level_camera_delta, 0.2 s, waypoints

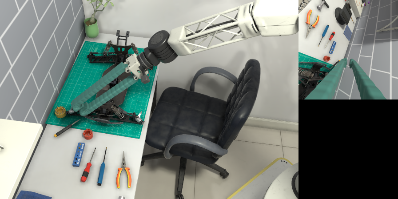R -262 998 804, -79 57 -22, -57 -82 -10, 13. Camera 1958, 1 76 65, 100 -1 0

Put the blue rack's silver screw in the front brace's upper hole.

R480490460446532506497
